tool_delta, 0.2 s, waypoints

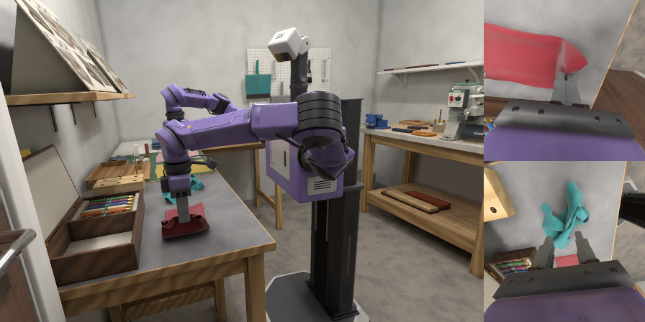R -252 213 991, 0 100 0, 95 0 30, 42. L -169 312 634, 0 100 0, 24 0 -97, 3. Base. Camera 376, -1 26 97, 100 5 0

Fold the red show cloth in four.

R501500500 L500445478500500500497 B500500500
